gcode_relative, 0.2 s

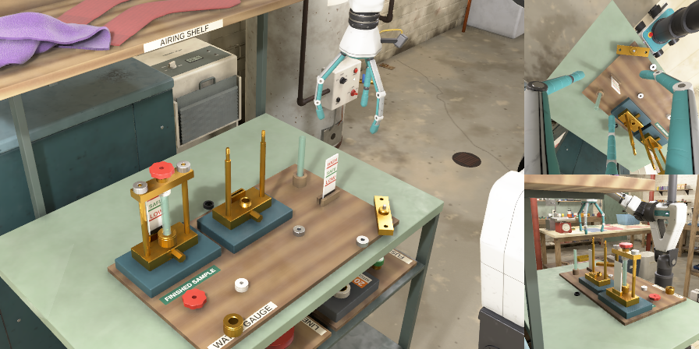R 492 -127 232, 0 0 -100, -29 96 0, 121, tips 0 -66 200, 58 34 200, -58 34 200. Base. Camera -220 871 889, 58 -59 -56, -70 -71 2

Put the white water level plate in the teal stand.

G91 G1 X10.1 Y17.2 Z-34.7 A-0.2 B0.3 C5.9 S100.7
M100 (thumb) 0.0 7.5 0.0
M100 (index) -6.7 -3.4 0.0
M100 (middle) 6.6 -3.4 0.0
